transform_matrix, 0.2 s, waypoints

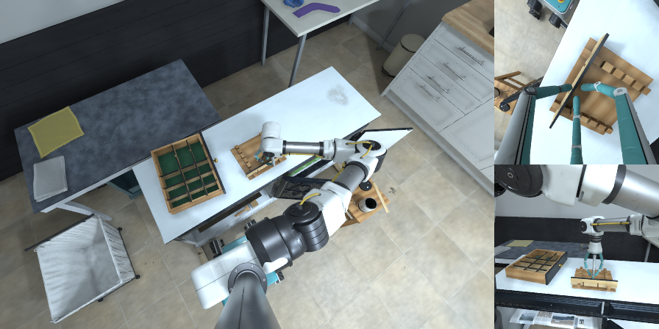R 400 -332 81, 0 0 -100, 100 8 0, 22, tips 0 -17 199, 14 9 199, -15 9 200. Camera 29 -37 1157, 34 -17 -92, -45 -89 0
matrix: -0.080 0.997 0.000 0.400 0.997 0.080 -0.002 -0.332 -0.002 0.000 -1.000 0.081; gripper: 0.022; thumb: 0.000 -0.017 0.199; index: 0.014 0.009 0.199; middle: -0.015 0.009 0.200

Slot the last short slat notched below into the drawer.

matrix: -0.080 0.997 0.000 0.400 0.997 0.080 -0.002 -0.331 -0.002 0.000 -1.000 0.074; index: 0.015 0.009 0.199
